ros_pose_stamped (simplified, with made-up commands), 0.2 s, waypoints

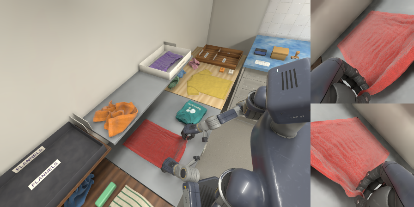R 369 -114 65, 8 2 -100, 96 26 8, 1, tips 17 43 122, 21 59 125, 4 58 124, -13 54 122, -27 56 109. L 367 117 62, 9 -2 -100, -96 25 -9, 2, tips 17 -41 122, 21 -58 125, 4 -58 124, -12 -53 122, -28 -55 109. Base. Camera 186 429 978, 43 -56 -71, -84 -54 -8
right_pose: {position: {x: 0.3688, y: -0.1141, z: 0.0645}, orientation: {x: 0.607, y: 0.793, z: 0.033, w: 0.025}}
right_gripper: {position: 0.0008}
right_thumb: {thumb_x: 0.0167, thumb_y: 0.0425, thumb_z: 0.1220}
right_index: {index_x: 0.0211, index_y: 0.0591, index_z: 0.1249}
right_middle: {middle_x: 0.0036, middle_y: 0.0575, middle_z: 0.1243}
right_ring: {ring_x: -0.0126, ring_y: 0.0544, ring_z: 0.1217}
right_little: {little_x: -0.0274, little_y: 0.0564, little_z: 0.1094}
left_pose: {position: {x: 0.3674, y: 0.1171, z: 0.0617}, orientation: {x: -0.610, y: 0.791, z: -0.034, w: 0.029}}
left_gripper: {position: 0.0016}
left_thumb: {thumb_x: 0.0166, thumb_y: -0.0413, thumb_z: 0.1223}
left_index: {index_x: 0.0209, index_y: -0.0582, index_z: 0.1253}
left_middle: {middle_x: 0.0039, middle_y: -0.0577, middle_z: 0.1242}
left_ring: {ring_x: -0.0123, ring_y: -0.0532, ring_z: 0.1216}
left_little: {little_x: -0.0280, little_y: -0.0552, little_z: 0.1093}
base: {forward: 0.0000, left: 0.0000, turn_left: 0.000}

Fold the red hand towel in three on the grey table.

right_pose: {position: {x: 0.3842, y: -0.1141, z: 0.0800}, orientation: {x: 0.607, y: 0.793, z: 0.033, w: 0.026}}
right_gripper: {position: 0.0000}
right_thumb: {thumb_x: 0.0168, thumb_y: 0.0531, thumb_z: 0.1180}
right_index: {index_x: 0.0206, index_y: 0.0502, index_z: 0.1218}
right_middle: {middle_x: 0.0039, middle_y: 0.0542, middle_z: 0.1229}
right_ring: {ring_x: -0.0126, ring_y: 0.0543, ring_z: 0.1217}
left_pose: {position: {x: 0.3842, y: 0.1168, z: 0.0792}, orientation: {x: -0.610, y: 0.791, z: -0.034, w: 0.029}}
left_gripper: {position: 0.0000}
left_thumb: {thumb_x: 0.0161, thumb_y: -0.0485, thumb_z: 0.1201}
left_index: {index_x: 0.0203, index_y: -0.0524, index_z: 0.1230}
left_middle: {middle_x: 0.0040, middle_y: -0.0560, middle_z: 0.1235}
left_ring: {ring_x: -0.0123, ring_y: -0.0532, ring_z: 0.1217}
left_little: {little_x: -0.0279, little_y: -0.0556, little_z: 0.1093}
base: {forward: 0.0002, left: 0.0000, turn_left: 0.000}
